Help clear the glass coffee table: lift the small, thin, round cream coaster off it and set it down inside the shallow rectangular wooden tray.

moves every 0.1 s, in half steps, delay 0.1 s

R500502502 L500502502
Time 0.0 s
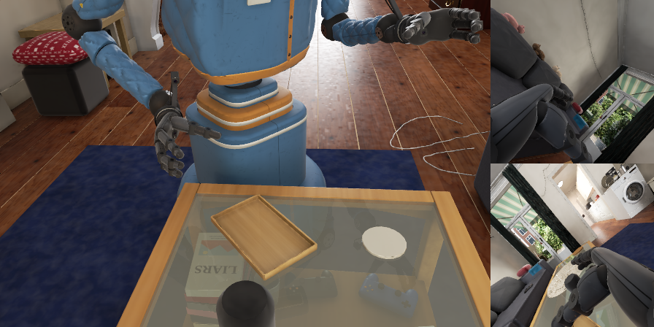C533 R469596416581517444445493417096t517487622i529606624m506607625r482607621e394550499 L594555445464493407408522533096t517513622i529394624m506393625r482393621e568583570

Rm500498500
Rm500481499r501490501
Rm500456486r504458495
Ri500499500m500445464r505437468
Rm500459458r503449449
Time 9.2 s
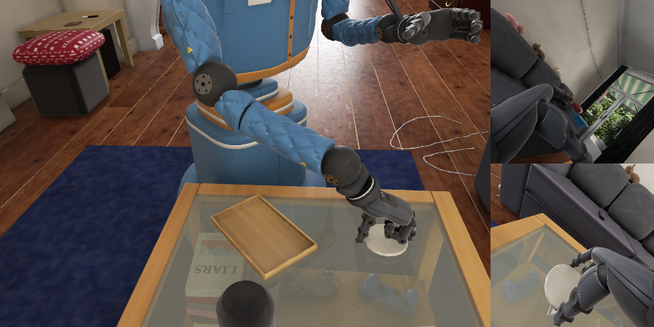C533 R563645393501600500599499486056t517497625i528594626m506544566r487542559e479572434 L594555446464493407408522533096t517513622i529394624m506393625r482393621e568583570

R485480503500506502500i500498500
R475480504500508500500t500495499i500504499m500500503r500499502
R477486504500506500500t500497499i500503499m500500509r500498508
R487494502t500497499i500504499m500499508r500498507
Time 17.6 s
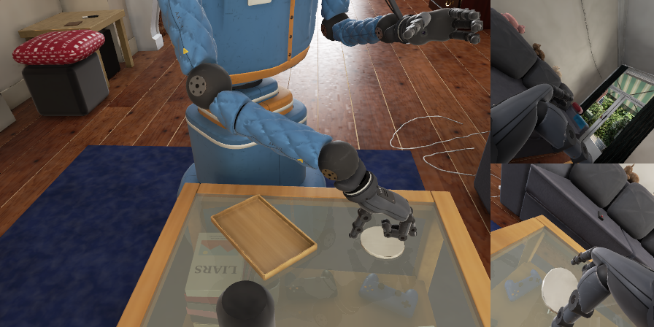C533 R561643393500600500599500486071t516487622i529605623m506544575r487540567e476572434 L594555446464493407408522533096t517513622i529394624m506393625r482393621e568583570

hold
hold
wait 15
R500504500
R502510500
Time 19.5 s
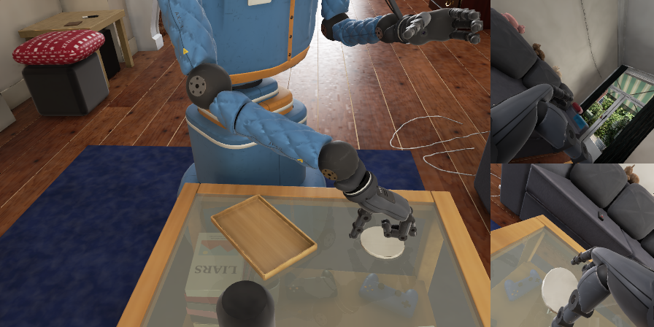C533 R561643393501600500599499486071t516487622i529605623m506544575r487540567e476572434 L594555446464493407408522533096t517513622i529394624m506393625r482393621e568583570

R504512501
R502512500
R500512502
R500512502
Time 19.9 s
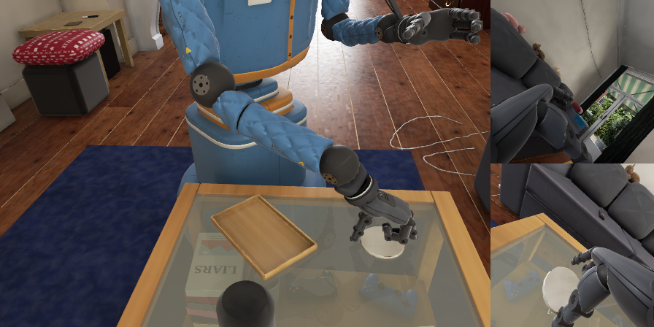C533 R562646393501600500599499486071t516487622i529605623m506544575r487540567e478572434 L594555446464493407408522533096t517513622i529394624m506393625r482393621e568583570

R500512500
R498512500
R498512502
R500512502
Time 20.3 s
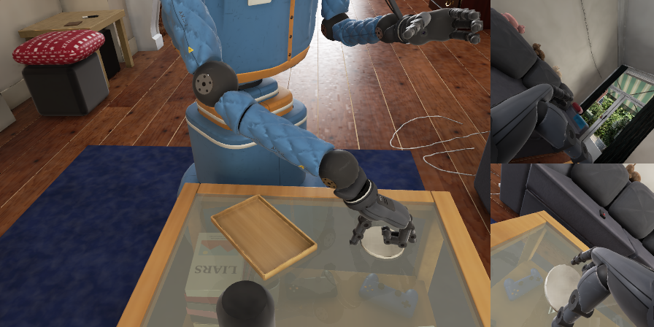C533 R562648393501600500599499486071t516487622i529606623m506544575r487540567e479572434 L594555446464493407408522533096t517513622i529394624m506393625r482393621e568583570

R500500500
R498500502
hold
hold
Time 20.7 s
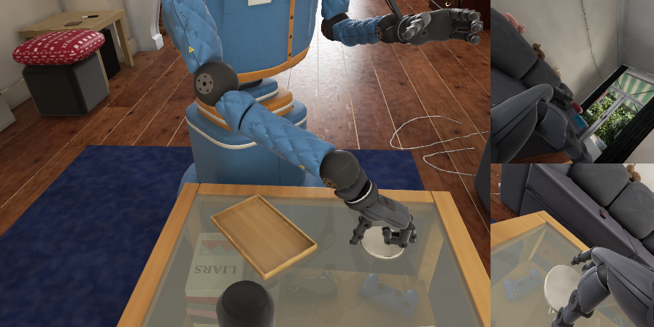C533 R562648393501600500599499486072t516486622i529606623m506544575r487540567e480571434 L594555446464493407408521533096t517513622i529394624m506393625r482393621e568583570

hold
Rt501501500i500499500
Rt501502501i500496502
Rt500507502i499492502
Rt500509503
Rt500512503i499491502m500500498r500500498
Rt500510502m500500497r500500497
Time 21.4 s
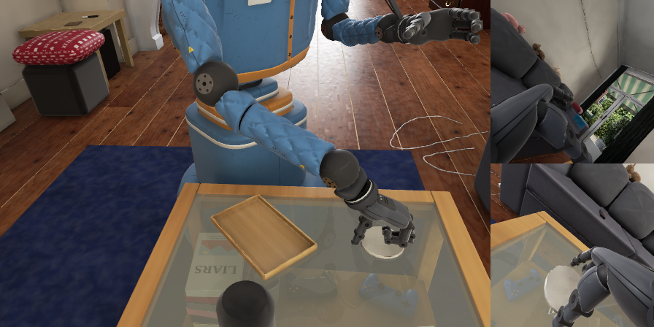C533 R562648393501600500599499486065t516490623i528600625m506544575r487540567e480571434 L594555446464493407408522533096t517513622i529394624m506393625r482393621e568583570

Ri500494501m500500497r500500497
Rm500500497r500500497
Rm500500497r500500497
hold
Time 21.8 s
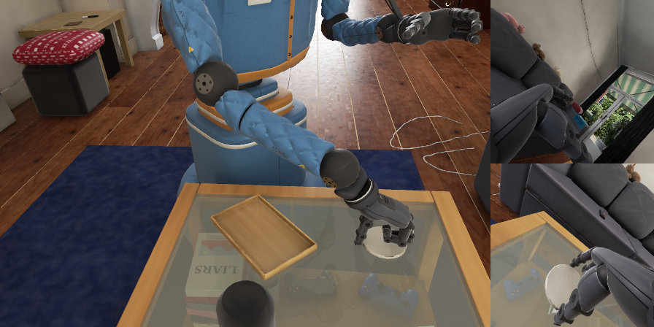C533 R562647393501600500599499486059t516495624i528598625m506544571r487540563e480571434 L594555446464493407408522533096t517513622i529394624m506393625r482393621e568583570

Rt501506501i500495501m500500497r500501497
hold
R498504502
Rm500501498r500501499
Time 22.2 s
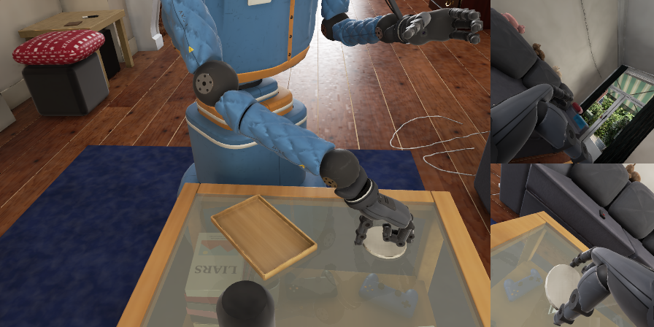C533 R562647393501600500599499486059t516495624i528597625m506544568r487541559e480571434 L594555446464493407408522533096t517513622i529394624m506393625r482393621e568583570

R498502502
hold
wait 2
R498500502
hold
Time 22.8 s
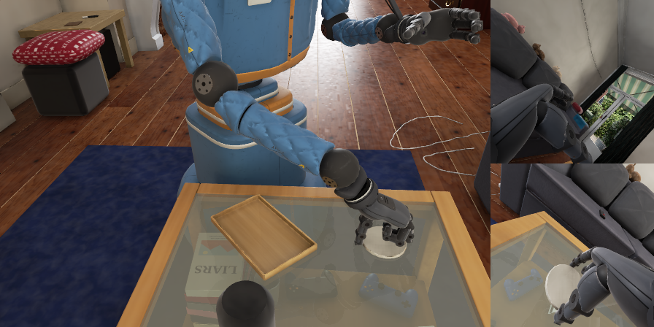C533 R562647393500600500599499486059t516496624i528597625m506545566r487542559e479572434 L594555446464493407408522533096t517513622i529394624m506393625r482393621e568583570

R500500500
hold
R500498500
hold
R500498500
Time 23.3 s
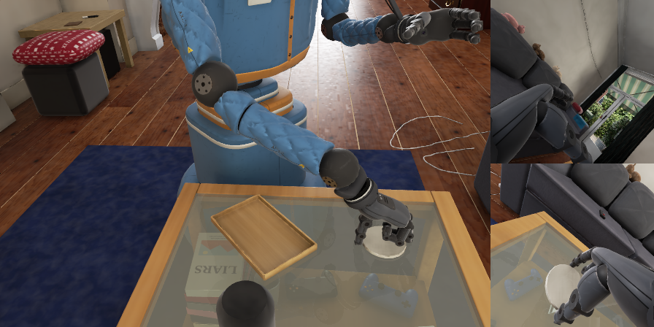C533 R562647393501600500599499486058t517496624i528597625m506545566r487542559e479572434 L594555446464493407408522533096t517513622i529394624m506393625r482393621e568583570

R500496502
hold
R498494500
R498490500
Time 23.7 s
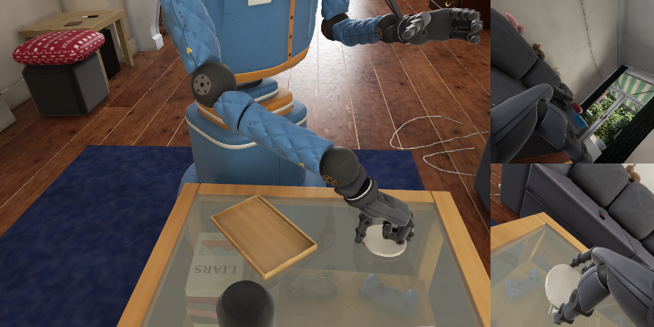C533 R562646393501600500599499486058t517496624i528597625m506545566r487542559e478572434 L594555446464493407408522533096t517513622i529394624m506393625r482393621e568583570

R496486501
R491482502500502500500
R483478503500506500500
R471478505500510500500
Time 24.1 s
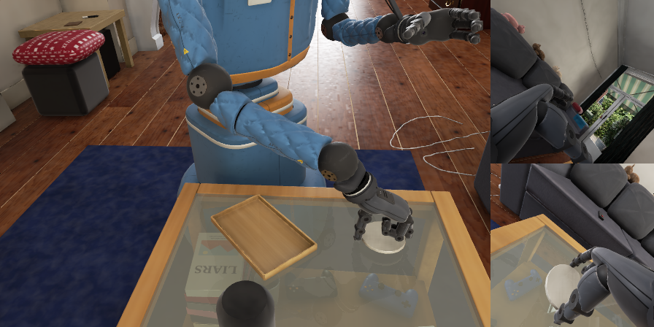C533 R561643393501600500599499485058t517496624i528597625m506545566r487542559e476573434 L594555446464493407408522533096t517513622i529394624m506393625r482393621e568583570

R454480508500512500500
R439482511502514500500
R424486515502516500500
R416490515500518500500
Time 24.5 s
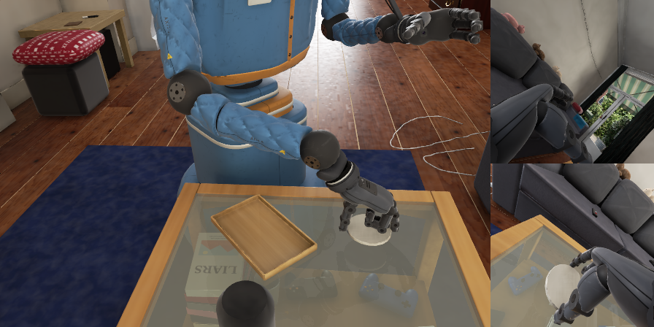C533 R552638395500600500597500477058t517496624i528597625m506545566r487542559e463577437 L594555446464493407408522534096t517513622i529394624m506393625r482393621e568583570

R412494516500520500500
R410496516500520500500
R410500516500520500500
R410502516500520500500
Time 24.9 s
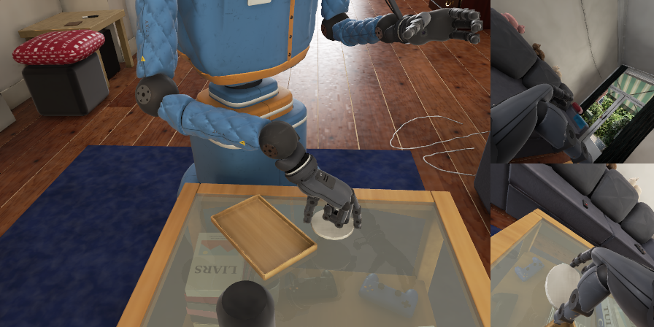C533 R533636398501600500593499463058t517496624i528597625m506545566r487542559e444579445 L594555446464493407408522534096t517513622i529394624m506393625r482393621e568583570

R410506516500520500500
R412510516500520500500
R418512514500518500500t499505501i500495501
R429514511500516502500
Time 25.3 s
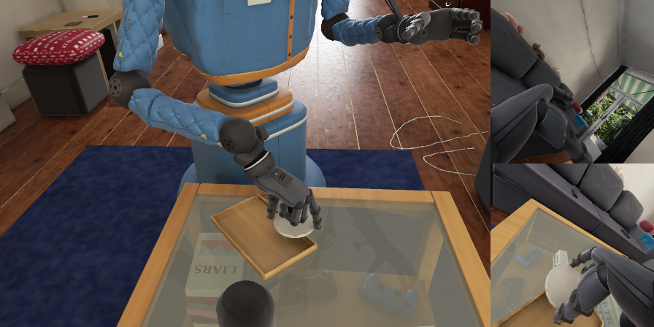C533 R513637402501600500586499449058t517496624i528597625m506545566r487542559e427578455 L594555446464493407408522534096t517513622i529394624m506393625r482393621e568583570

R441516510500512502500
R453516510500510500500
R470514507500508500500
R483512505
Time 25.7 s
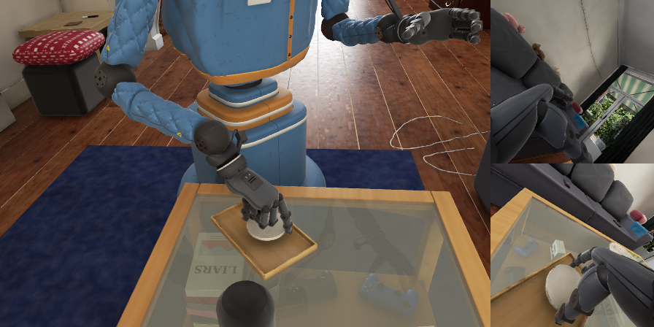C533 R500640404501600499580499440058t515496624i528597625m506545566r487542559e419575462 L594555446464493407408522534096t517513622i529394624m506393625r482393621e568583570

R491508502t502505501i500495501
hold
hold
R500500500500502500500
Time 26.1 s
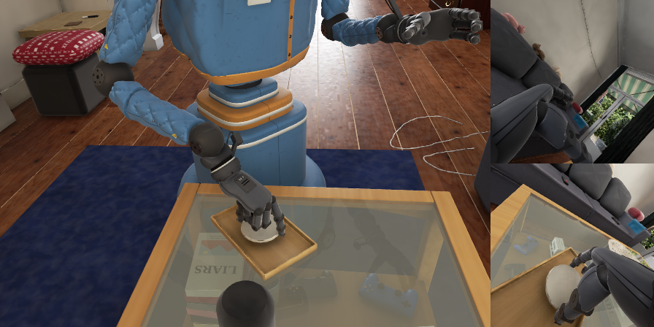C533 R497642404501600500579499439058t516496624i528597626m506545566r487542559e417575463 L594555445464493407408522533096t517513622i529394624m506393625r482393621e568583570

hold
R500502502
R500508502
R500512502
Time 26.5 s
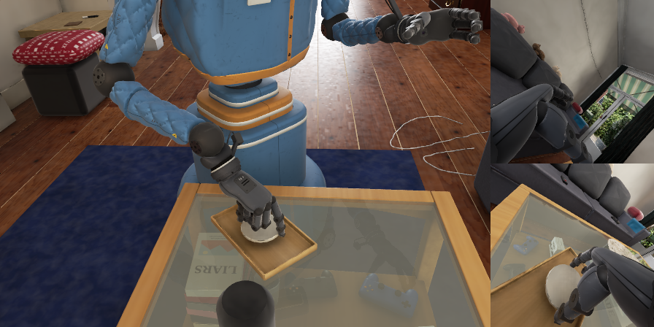C533 R497642404501600500579499438058t516496624i528597626m506545566r487542559e418575464 L594555446464493407408522533096t517513622i529394624m506393625r482393621e568583570

R500514502
R500516502
R500514500
R500512500
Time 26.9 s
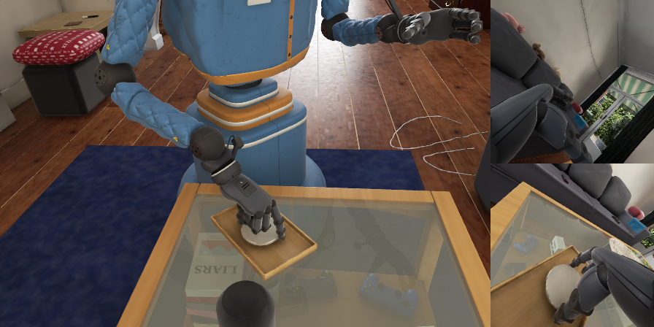C533 R497645405501600500579499438058t516496624i528597626m506545566r487542559e418576464 L594555446464493407408522533096t517513622i529394624m506393625r482393621e568583570

R500508500
R500506502
hold
R500504502
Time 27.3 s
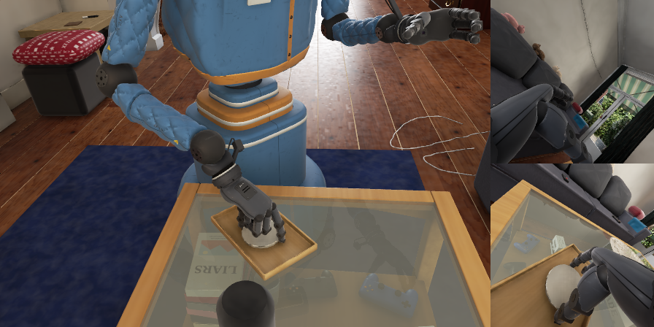C533 R497646404501600500579499438058t516496624i528597626m506545566r487542559e419576464 L594555446464493407408522533096t517513622i529394624m506393625r482393621e568583570

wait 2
Rt500503501i500497501
R500502502t500501500i500499500
Rt500499500i500501500
R498500502t500498500i500502500
R498498502t500498500i500502500
R500496502t500498500i500502500
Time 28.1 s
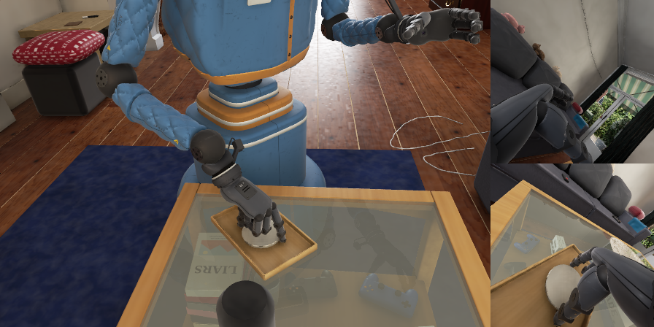C533 R497646404501600500579499438062t516494624i528599626m506545566r487542559e419576464 L594555446464493407408522533096t517513622i529394624m506393625r482393621e568583570

R500488500t500496499i500503499m500500502r500499502
R500480500498498500500t501496499m500499505r500499505
R500462502492496501500i500503499m500500506r500499505
R499446506483494503500m500500505r500499505
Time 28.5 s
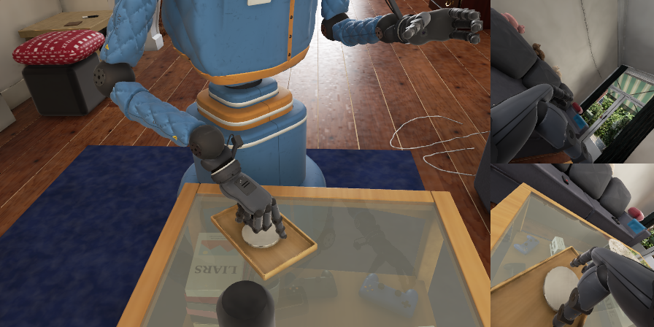C533 R497642405500600498579499439065t516490623i528600625m506544569r487541562e418575464 L594555445464493407408522533096t517513622i529394624m506393625r482393621e568583570

R498434510469486504500m500500504
R497432514456480506500t500499500r500500502
R495436515450478507500r500500501
R495442517448478507500m500500501
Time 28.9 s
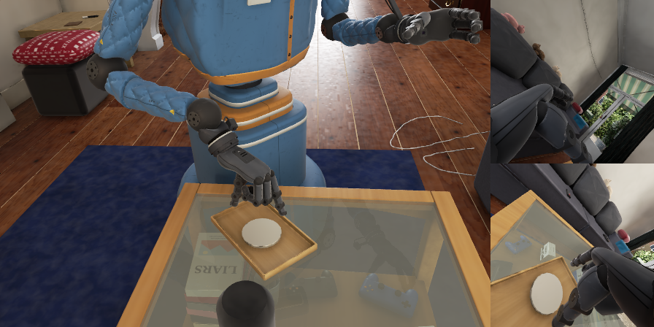C533 R497627406499596473586487450068t517489622i529602625m506544574r487540566e413573470 L594555446464493407408522533096t517513622i529394624m506393625r482393621e568583570

R492444519448476507500
R492444521450476505500
R490448523457480504500
R490454521462484505500
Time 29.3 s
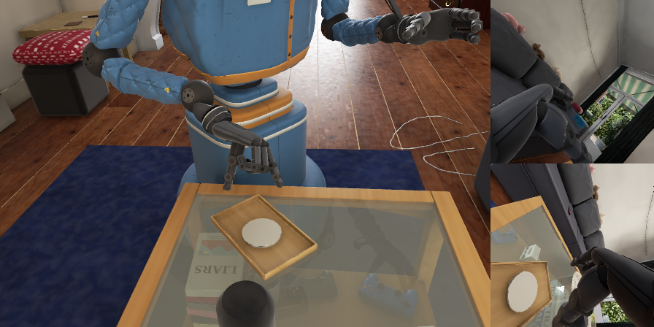C533 R495614409503579439593476474068t517489622i529602625m506544575r487540566e407569482 L594555446464493407408522533096t517513622i529394624m506393625r482393621e568583570

R491462517473488505500
R492472513483492503500
R495486507492496501500
R499498504
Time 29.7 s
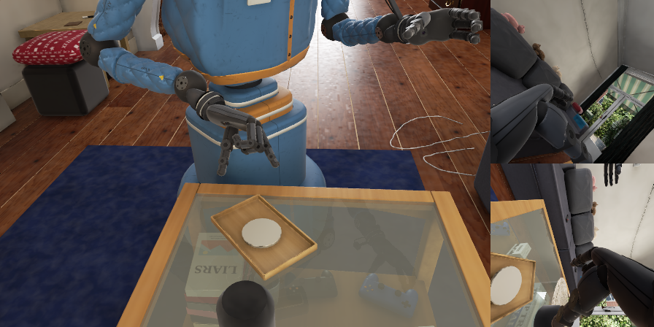C533 R493606411506567426596475486068t517489622i529602625m506544575r487540566e404565490 L594555446464493407408522533096t517513622i529394624m506393625r482393621e568583570

hold
hold
hold
hold
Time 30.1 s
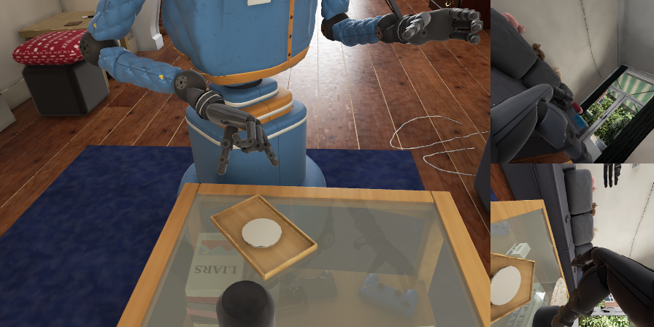C533 R494606412506567426596475486068t517489622i529602625m506544575r487540566e404564491 L594555446464493407408522533096t517513622i529394624m506393625r482393621e568583570

hold
hold
hold
hold
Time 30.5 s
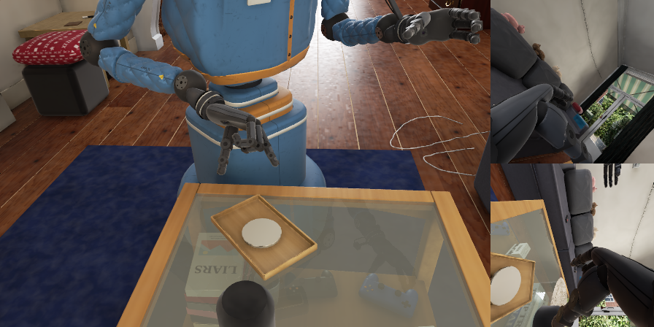C533 R494606412506567426596475486068t517489622i529602625m506544575r487540566e404564491 L594555446464493407408522533096t517513622i529394624m506393625r482393621e568583570

done
